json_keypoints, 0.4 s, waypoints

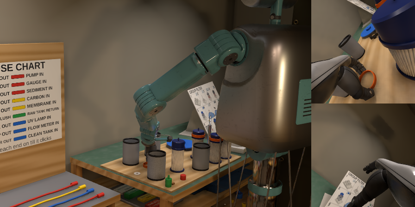R 516 -330 337, 63 11 -77, 76 13 64, 96, tips 15 -12 123, 21 106 124, 4 106 125. L 462 215 25, 0 0 -100, -87 50 0, 55, tips 15 -12 124, 24 -82 125, 6 -82 125. Base. Camera -934 1183 658, 80 -56 -21, -57 -82 3
{"right": {"points": [440.2, -344.0, 429.1, 472.1, -338.1, 299.8, 559.8, -322.7, 374.2], "thumb": [15.0, -12.1, 123.1], "index": [21.2, 105.7, 124.2], "middle": [4.1, 106.4, 125.3]}, "left": {"points": [462.3, 214.7, 145.5, 429.5, 233.8, 25.6, 494.3, 196.3, 25.3], "thumb": [15.0, -12.2, 124.4], "index": [23.9, -81.7, 125.4], "middle": [5.9, -82.3, 125.2]}, "base": [0.0, 0.0, 0.000]}

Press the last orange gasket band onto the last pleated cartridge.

{"right": {"points": [439.9, -343.9, 429.1, 471.7, -338.0, 299.8, 559.4, -322.6, 374.1], "thumb": [15.0, -12.0, 123.1], "index": [21.2, 105.6, 124.3], "middle": [4.0, 106.3, 125.3]}, "left": {"points": [462.3, 214.7, 163.0, 430.3, 233.3, 43.2, 493.5, 196.8, 42.8], "thumb": [15.0, -13.5, 124.4], "index": [23.8, -80.0, 125.4], "middle": [5.9, -81.2, 125.2]}, "base": [0.0, -0.1, 0.000]}
